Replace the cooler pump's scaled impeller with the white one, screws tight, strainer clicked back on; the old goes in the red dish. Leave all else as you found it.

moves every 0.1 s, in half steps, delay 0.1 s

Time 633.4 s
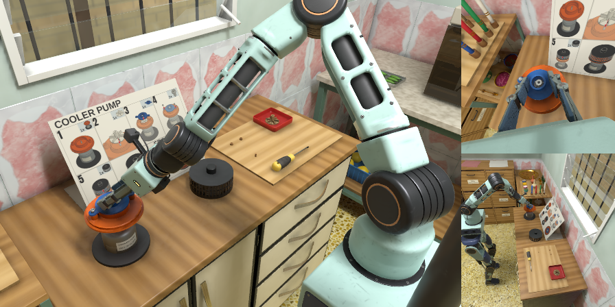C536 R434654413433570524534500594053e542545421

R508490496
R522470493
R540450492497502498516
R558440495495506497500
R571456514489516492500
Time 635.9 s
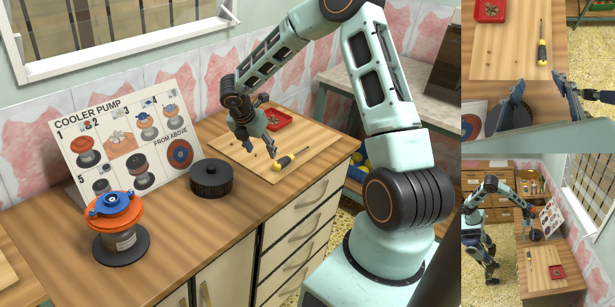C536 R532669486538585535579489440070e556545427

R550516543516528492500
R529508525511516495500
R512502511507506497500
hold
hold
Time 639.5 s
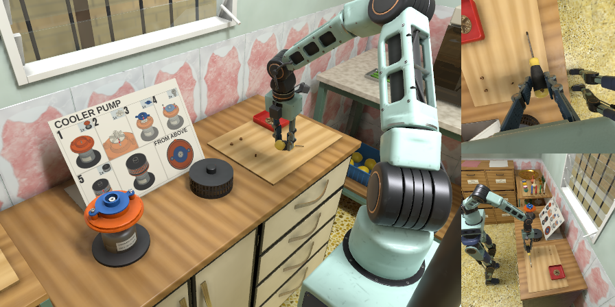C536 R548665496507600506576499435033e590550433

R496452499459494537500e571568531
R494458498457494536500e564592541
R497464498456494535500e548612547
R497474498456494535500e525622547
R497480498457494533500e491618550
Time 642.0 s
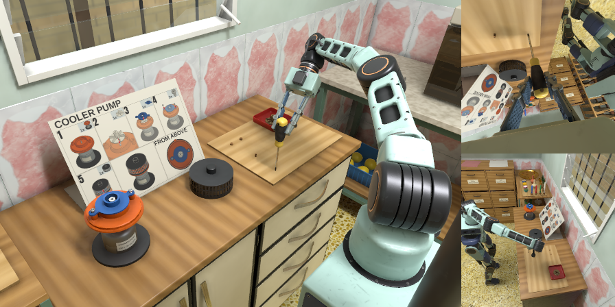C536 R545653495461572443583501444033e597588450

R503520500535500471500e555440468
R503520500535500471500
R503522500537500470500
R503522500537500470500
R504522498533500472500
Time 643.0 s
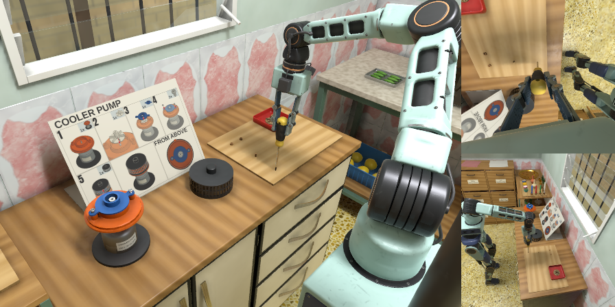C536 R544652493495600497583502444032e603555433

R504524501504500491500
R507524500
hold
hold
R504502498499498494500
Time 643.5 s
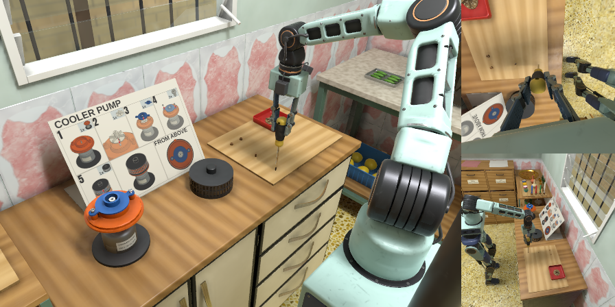C536 R544652493498600500583502444032e602554433

R499482494499492494500
R476468483501470496500e495492497
R453464466501446498500
R435468456500426500500
R422468447497412500500
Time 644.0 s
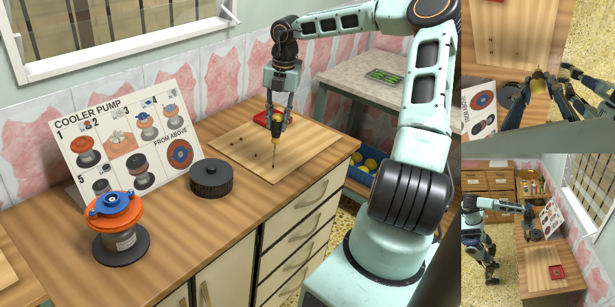C536 R535645487500600500598500478032e601552432

R419468445498406499500
R419468442500404500500e479508512
R417466441499404502500
R420468443497406500500
R417468443497404500500
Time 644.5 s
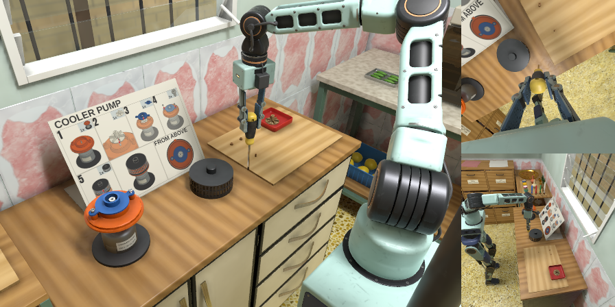C536 R514636471500600500578499562032e593553435

R416468442498404499500
R419466442500406500500e450518521
R419466442499404502500
R419468442499404502500
R416468442500404500500
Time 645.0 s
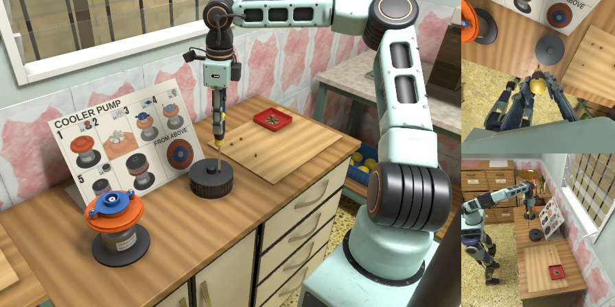C536 R492627455500600500499500600032e579557440

R417466444500404500500
R417466444500402500500e424520507
R420468443500404500500e420522502
R419468442500406500500
R417466441500404500500
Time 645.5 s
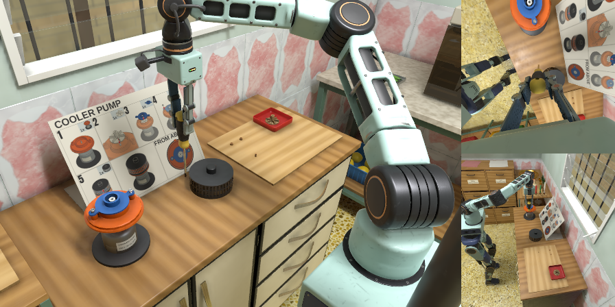C536 R470618439501600500420500561032e557562440

R419466442500404500500
R419468442500402500500e413502467
R419474442500404500500e415496457
R417480441500404500500e417500451
R417488441502406501500e419498445
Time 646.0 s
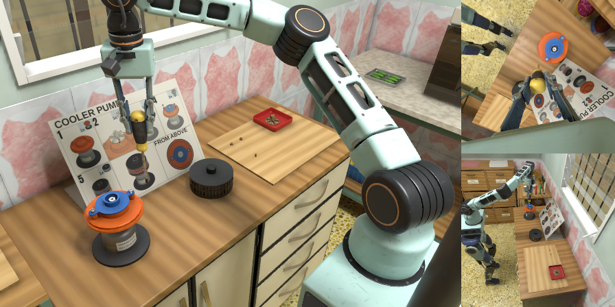C536 R448610423501600500403501474032e532563430

R414494441500404503500e417506441
R416496442500406503500
R424498445502414501500
R435502453502428501500
R458510470502452501500
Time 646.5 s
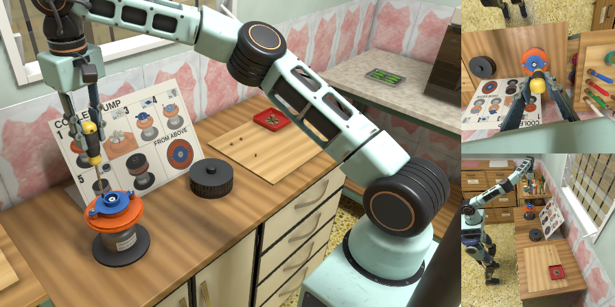C536 R427609407501600500453500412032e510567411

R478520487502474501500
R492516497
hold
hold
hold
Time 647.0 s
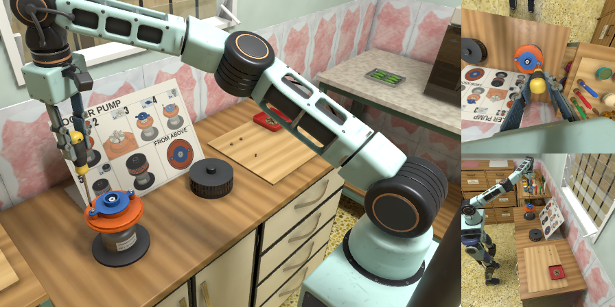C536 R424612405500600500463500407032e508568410

R501502496
R503504492500498500500
R502512494
R502520497499506502500
R500516500497546500500
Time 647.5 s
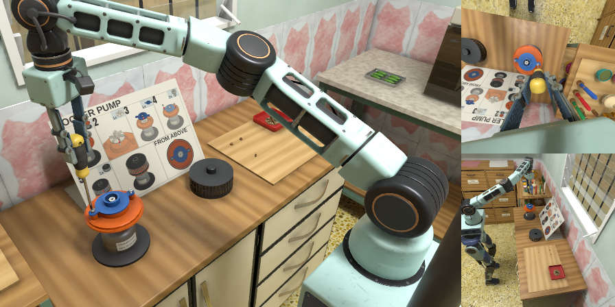C536 R425614404500600501462501408032e509569412

R500508497497586500500
R499508494497604500500
R499508494497606500500
R498508496496610502500
R498508496497608500500
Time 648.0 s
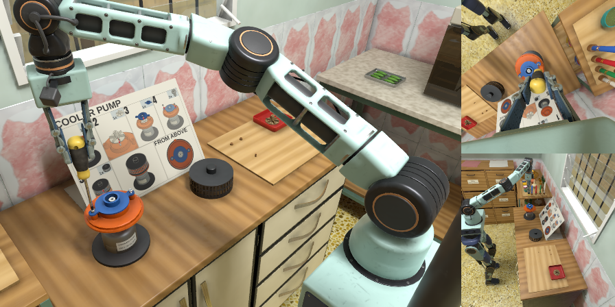C536 R425615404500600501404500474032e510566411

R498508496497610500500
R498508496496610502500
R498508496496610502500
R495508497496610502500
R495508497497610500500
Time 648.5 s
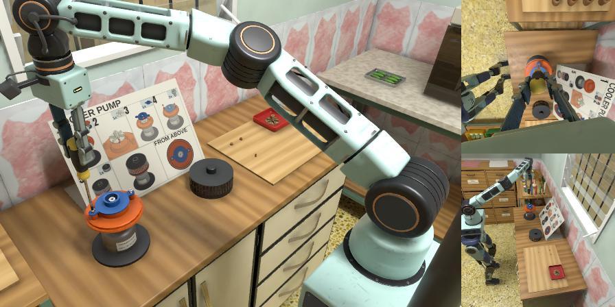C536 R425615404500600501427499569032e510564409

R495508497497608500500
R495508497499608502500e498500499
R496508499499610502500
R496506499496610502500
R496506502496610502500
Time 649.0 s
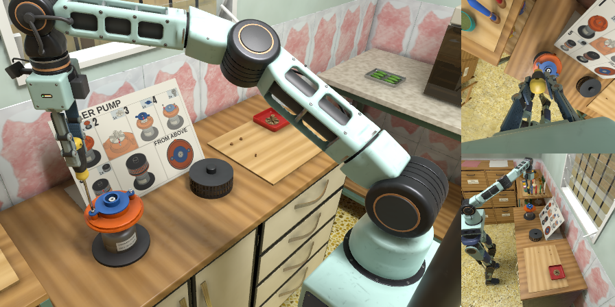C536 R424615403500600501520499598032e510562407

R496506499499610502500
R496506499499610502500
R497506500499610502500
R499506502498610503500
R499506502499608502500
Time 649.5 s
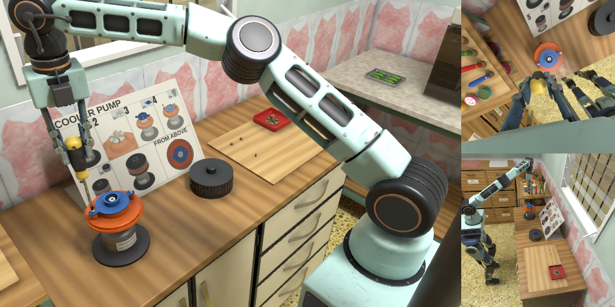C536 R424615404500600501594500534032e510560405

R497506500499608502500
R497506500499610502500
R499504502499600502500
R499504502499562502500
R498504499499522502500
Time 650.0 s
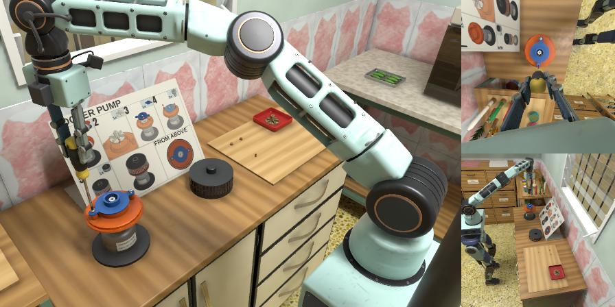C536 R424615404500600500587500450032e511558403

hold
hold
R497496500
R498492499500494500500
R498490499500456500500
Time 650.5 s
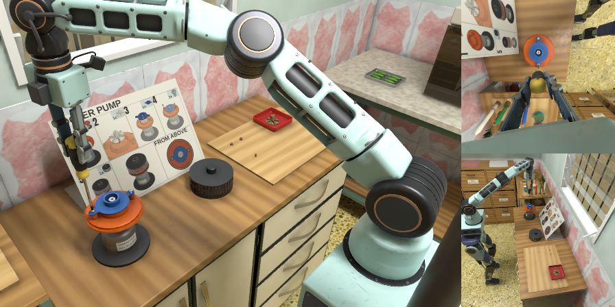C536 R424614404500600500587500450032e511557403

R500496497500414500500
R498500499500396500500
R500500497501394498500
R500498497501392498500
R500500497501392498500
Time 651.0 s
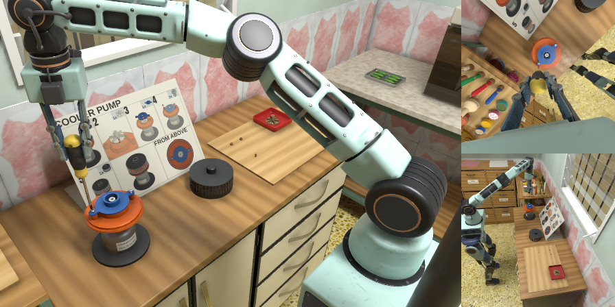C536 R423614404500600500592500539032e510559404

R501502498500394500500
R501500498500392500500
R501498498501390498500
R502498497501390498500
R502500497500394497500
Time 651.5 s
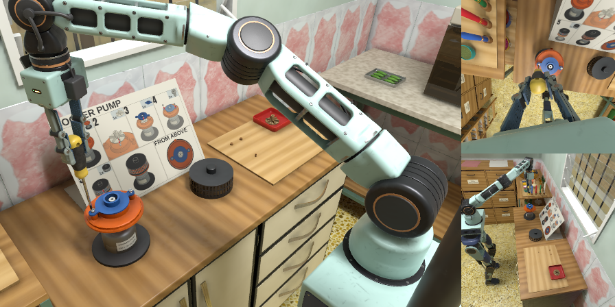C536 R424614403500600500517500599032e510561407

R503500500500392497500
R500500500500390500500
R503500500500390500500
R503500502500392500500
R502500501501390498500
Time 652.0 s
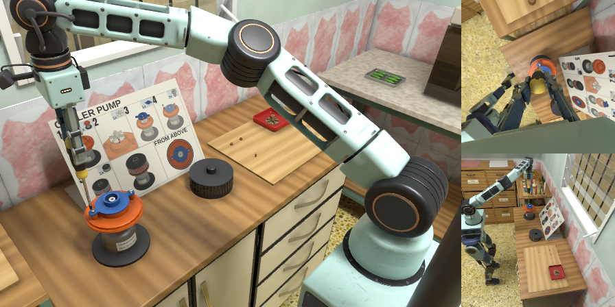C536 R424614403500600500424500565032e510564409

R502500501501392498500
R503498500500392497500
R502500501500394497500
R499500502501392498500e495516504
R499500502500392500500
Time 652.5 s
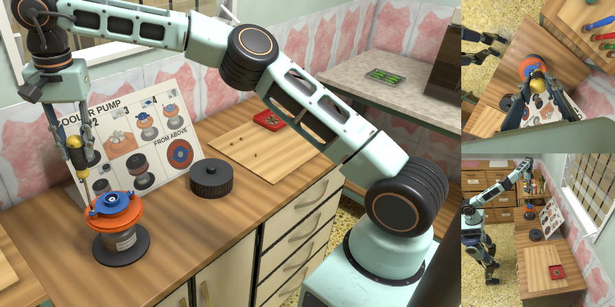C536 R425614404500600500405500470032e509566410

R500500503500392500500
R500500503501392498500
R499500502501400498500
R499500502501438498500
R500498500500478500500
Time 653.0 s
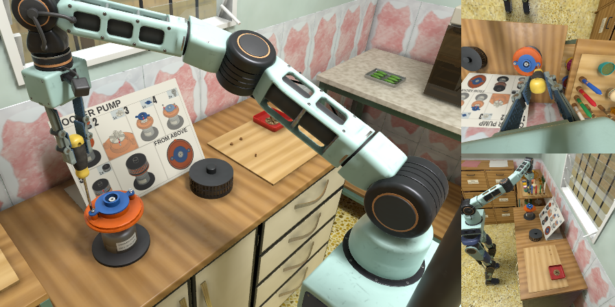C536 R425614404500600500462500408032e509569411

hold
hold
R499508502500500500500
R499516502500506500500
R502514501500544500500
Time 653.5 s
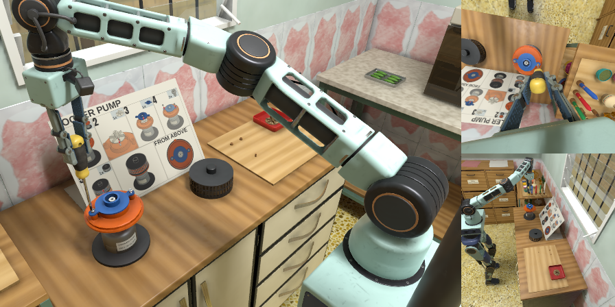C536 R425614404500600500462500408032e509569411

R500514500500586500500
R500514500498606499500
R501514498498610499500
R500514497498610499500
R500514497498612499500
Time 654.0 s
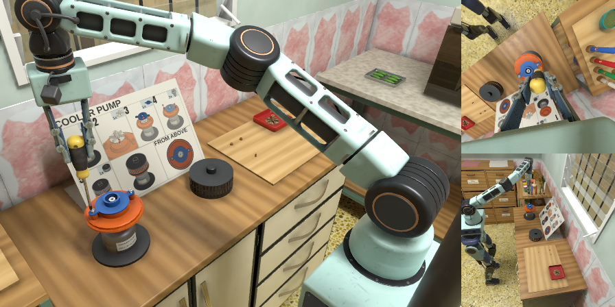C536 R425614404499600501403499474032e510566411

R498514496498610499500
R498514496497610498500
R498514496496610499500
R498514496496610499500
R498514496496612499500e497504500
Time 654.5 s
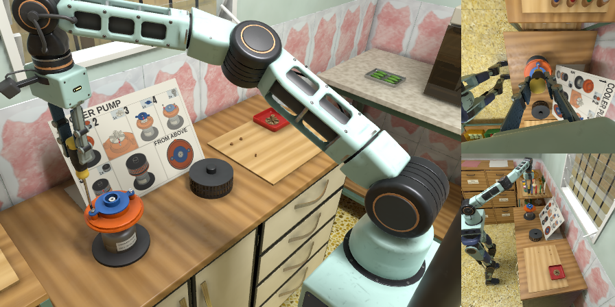C536 R424614404499600501427498569032e511563409

R498514496496608499500
R497514498496610499500
R495514497496608499500
R495514497496610499500
R495514497496612502500
